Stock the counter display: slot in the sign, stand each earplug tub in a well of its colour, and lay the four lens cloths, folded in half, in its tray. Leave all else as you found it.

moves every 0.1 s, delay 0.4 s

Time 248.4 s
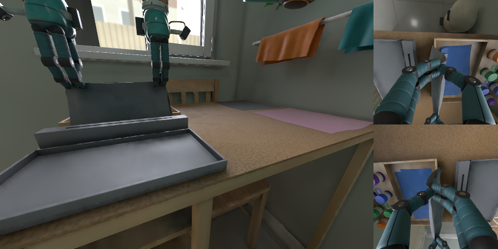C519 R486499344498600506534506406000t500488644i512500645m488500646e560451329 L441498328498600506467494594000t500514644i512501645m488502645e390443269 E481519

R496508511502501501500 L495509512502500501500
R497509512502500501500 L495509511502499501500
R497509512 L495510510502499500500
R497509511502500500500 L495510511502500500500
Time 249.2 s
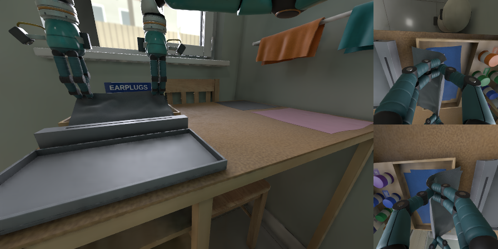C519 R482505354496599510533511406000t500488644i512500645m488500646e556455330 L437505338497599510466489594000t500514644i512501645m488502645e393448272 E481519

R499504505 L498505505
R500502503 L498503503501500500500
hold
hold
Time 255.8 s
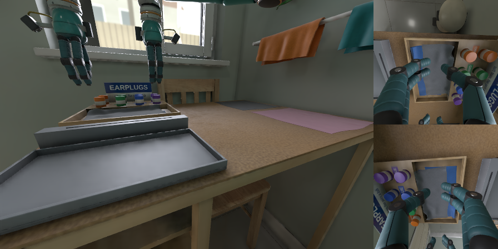C519 R478495364497600506533507406021t500481645i512519647m488518647e546451328 L433496348498600506467493594020t500519645i512482647m488482647e400445277 E481519

R496519503498500499500 L503518504497500499500
R496521503498500499500 L502520505497500499500
R496522503497500499500 L503521506498500499500
R495522503 L503521505498500499500
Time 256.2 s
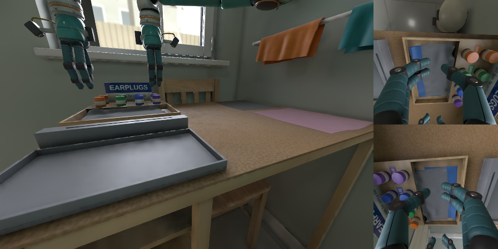C519 R478499364498600505533505406021t500481645i512519647m488518647e544452329 L434499348498600506467494594020t500519645i512482647m488482647e400447278 E481519

R496522502498500499500 L503521504498500499500
R497521502498500499500 L502521504498500499500
R498519501 L501519503499500500500
R499517500 L500517501
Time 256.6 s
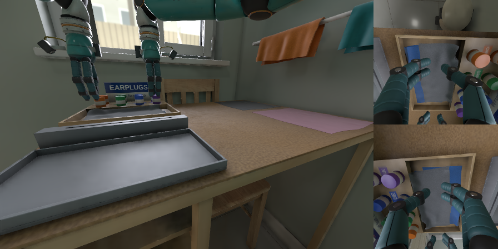C519 R476508366500600501533501406021t500481645i512519647m488518647e541457328 L435507350499600501466499594020t500519645i512482647m488482647e403451281 E481519

R500513500 L500513500
R500510500 L500510499
R500507500 L500507499
R500504500 L500503500
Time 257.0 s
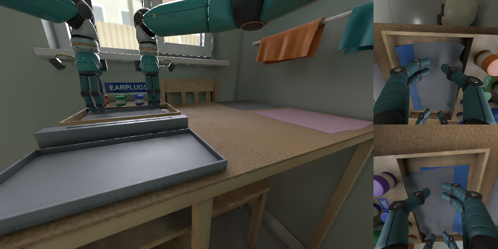C519 R475516366501600498534498406021t500481645i512519647m488518647e537461328 L436515352501600498466502594020t500519645i512482647m488482647e406457283 E481519

hold
hold
R500501500
R500502500i500499500
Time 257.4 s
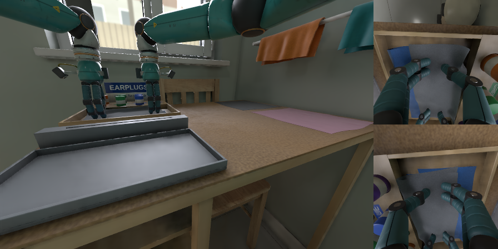C519 R475522366501600499534498406021t500481645i512519647m488518647e537464328 L436521352500600499466501594020t500519645i512482647m488482647e406459283 E481519

R501502499 L501501499t500501501
R501502497 L501502498
R502501495 L501501498
R502501495 L501502497e498496498
R502502495t500501501m500501500 L501502497
R502501495 L501502496t500499500
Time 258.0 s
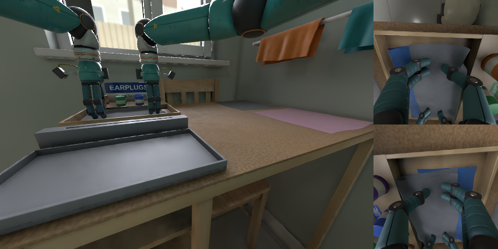C519 R475522366501600499533499406020t500480645i512518646m488518647e538464328 L436521352500600499466501594020t500519646i512482647m488482647e406459283 E481519

R502501495i500501501 L501502497
R502502496t500501500i500501500 L500502497
R502502497
R501502498i500501500 L500502498
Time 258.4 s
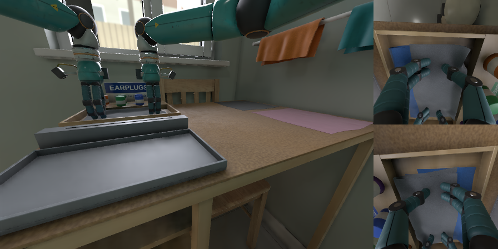C519 R476522364500600499534499406020t500480646i512517646m488518647e540464328 L437521351500600499467501594021t500520646i512482647m488482647e405458283 E481519

Lt500499499
hold
hold
Rt500501499
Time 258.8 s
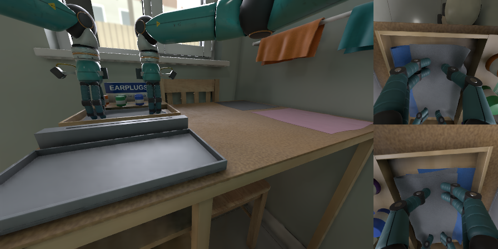C519 R476522362500600499534499406020t500481646i512517646m488518647e542464329 L437521350500600499467501594021t500520646i512482647m488482647e404457282 E481519

R500501499t500497499i500504500m500503500 L500500500t500504500i500494500m500495500
R500495499t500487499i500515500m500512500 L500494500t500510500i500488500m500489500
R501486500t500475499i500526499m500520500 L500486500t500511500i500488500m500490500
R501476500t500472500i500528500m500525500 L501476500t500506500i500494500m500495500
R504472500t500477500i500523500m500524500 L502471499t500501500i500499500m500499500
R516477499i500513500 L504474498i500502500m500501500
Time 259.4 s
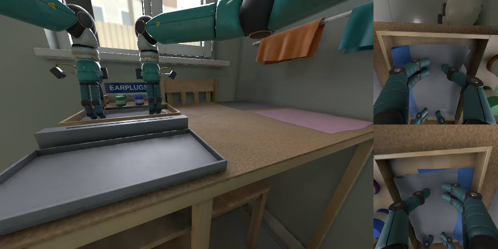C519 R476522362501600499534498406023t500479645i512519646m488520647e542464329 L437521349500600499467501594024t500521645i512480646m488479647e404457282 E481519

R529484499 L507479497
R538492499 L508485496
R541498499 L508489495
R542500498500501500500e543495499 L508492495
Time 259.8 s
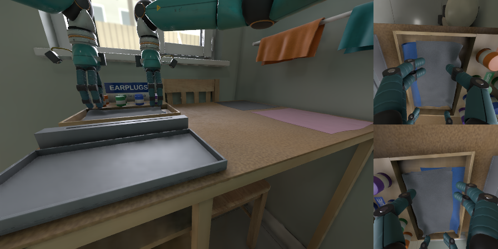C519 R478512362501600499534499406082t500449645i512550647m488547647e543460329 L438510349500600499466501594040t500529645i512472646m488472647e404453282 E481519

R542500498e544495496 L509492495500501500500
R542501498500500500500 L510492494
R542502498500500500500 L509492494
R541500499 L509491495
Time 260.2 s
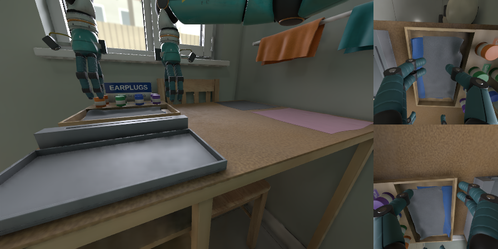C519 R495509361501600499533499406090t500446645i512553647m488552647e559458330 L441504347500600499466501594038t500528645i512473646m488473647e404449281 E481519

R542500498 L509492495
R542500498500501500500 L510492495
R542501498 L510492495
R542501498 L509492495
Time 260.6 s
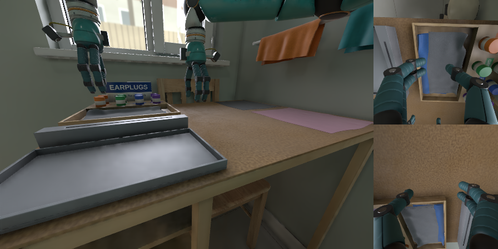C519 R513509359500600500533500405090t500446645i512553647m488552647e577456327 L445500344500600499467501594038t500528645i512473646m488473647e405447281 E481519

R542500498 L509492495500501500500
R542500498 L509492494
R542501498 L509492494
R542501498 L509492495
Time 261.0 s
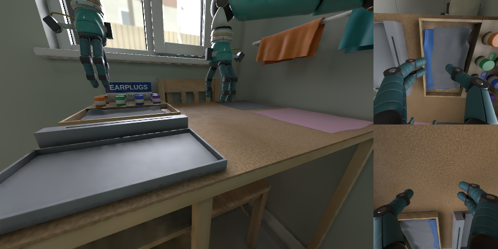C519 R532509358500600500532500405090t500446645i512553647m488552647e594455321 L449497342500600499467501594038t500528645i512473646m488473647e405445281 E481519

R542500499501501500500 L510493495
R542500498 L510493495
R543501498 L509492495
R542501498 L509492495501501500500
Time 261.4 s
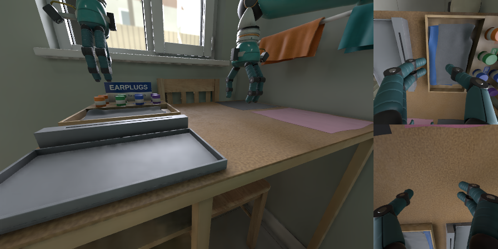C519 R551509356500600500532500405090t500446645i512553647m488552647e607453312 L453493339500600499468501595038t500528645i512473646m488473647e406443281 E481519

R541502498 L511492494
R537506499 L515490491500500500500
R531511499 L521489488
R524515500 L528488484
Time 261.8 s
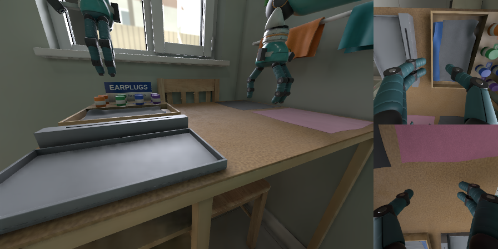C519 R569510355499600501531501405090t500446645i512553647m488552647e618449301 L457490337500600499468501595038t500528645i512473646m488473647e407441281 E481519

R518517501 L532487482
R514518500 L532487482
R512516500 L529489484
R510513500 L523491487
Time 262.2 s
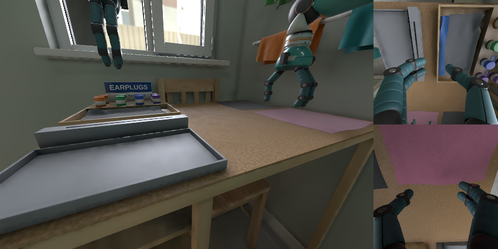C519 R585513354499600500531501405090t500446645i512553647m488552647e624446292 L465485332500600500469500595038t500528645i512473646m488473647e410438281 E481519

R508511500 L518493489
R506508501 L513495492
R504505500 L509497496
R501502500 L504498498
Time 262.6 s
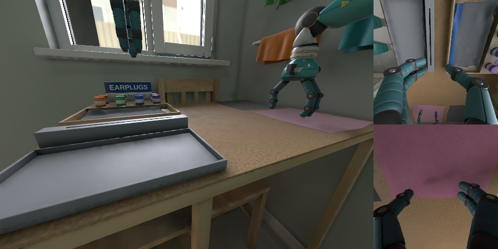C519 R591520354499600500531500405090t500446645i512553647m488552647e625446290 L478480325500600500469500595038t500528645i512473646m488473647e415434283 E481519

hold
hold
hold
R500502500
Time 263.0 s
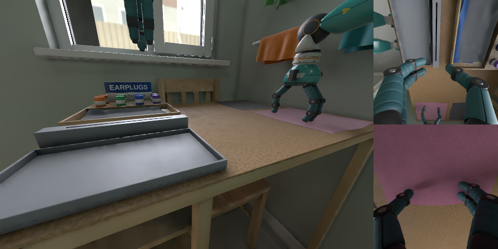C519 R593523354500600500531500405090t500446645i512553647m488552647e625446290 L483478322500600500469500595038t500528645i512473646m488473647e419432283 E481519

R500505500
R500506500
R500504500
hold
hold
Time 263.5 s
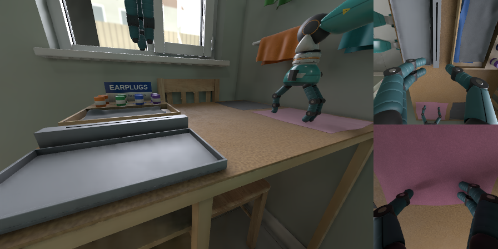C519 R593523354500600501531501405090t500446645i512553647m488552647e625447290 L483478321500600500469500595038t500528645i512473646m488473647e419432283 E481519

R497503499
R494503498m500501500
R490502496
R488502495
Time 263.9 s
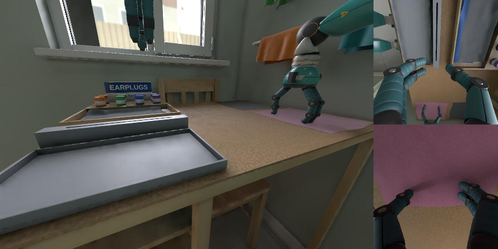C519 R593525354500600500531500405090t500446645i512553646m488553647e625447290 L483478321500600500469500595038t500528645i512473646m488473647e419432283 E481519

R486502495
R484502494i500499500
R483502494m500499500
R483502494
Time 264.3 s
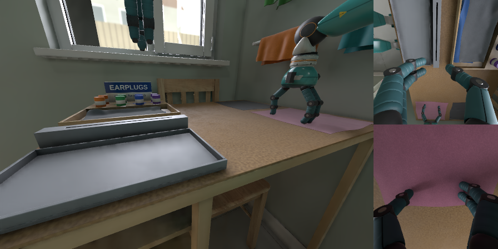C519 R591525354500600500531500405090t500446645i512553646m488553647e625447291 L483478321500600500469500595038t500528645i512473646m488473647e419432283 E481519

R482502494i500499501
R482502494
R483502494e497498504
R484502494
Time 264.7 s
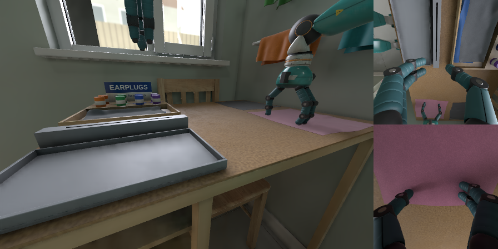C519 R585525351500600500531500405091t500446645i512553646m488554646e624448292 L483478321500600500469500595038t500528645i512473646m488473647e419432283 E481519

R483502493
R483502493i500498500
R483502494
R483502494
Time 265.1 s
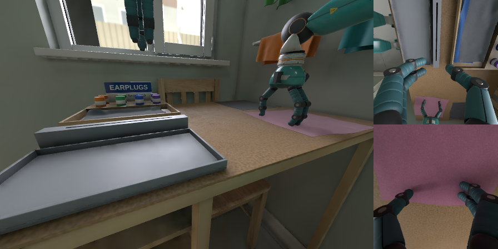C519 R578525349500600500531500405091t500446645i512554647m488553646e623448294 L483478321500600500469500595038t500528645i512473646m488473647e419432283 E481519

R483502494
R483502494
R483502494501501501500
R483502494
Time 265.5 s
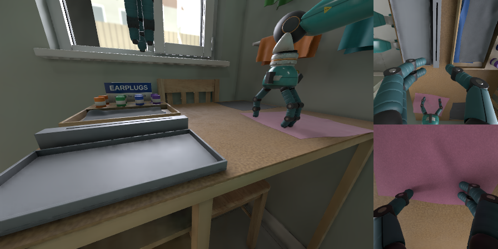C519 R570525347500600500531500405090t500446645i512553646m488553646e622449296 L483478321500600500469500595038t500528645i512473646m488473647e419432283 E481519

R483502494
R483502493i500499501
R484502494
R483502494
